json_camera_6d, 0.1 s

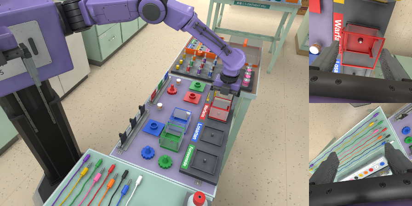R -315 -32 470, 0 74 68, 76 -44 48, 94. L 285 -2 907, 0 74 68, 92 27 -30, 83. Base. Camera 704, 0 -74 -68
{"right": {"position": [-0.315, -0.032, 0.470], "rotation": [-0.647, -0.515, 0.562, 0.763, -0.436, 0.478], "gripper": 0.094}, "left": {"position": [0.285, -0.002, 0.907], "rotation": [0.402, -0.621, 0.673, 0.916, 0.269, -0.298], "gripper": 0.083}, "base": [0.000, 0.000, 0.000]}

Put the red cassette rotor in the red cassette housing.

{"right": {"position": [-0.315, -0.032, 0.470], "rotation": [-0.647, -0.515, 0.562, 0.762, -0.437, 0.477], "gripper": 0.094}, "left": {"position": [0.268, -0.041, 0.893], "rotation": [0.378, -0.628, 0.681, 0.926, 0.253, -0.280], "gripper": 0.053}, "base": [0.000, 0.000, 0.000]}
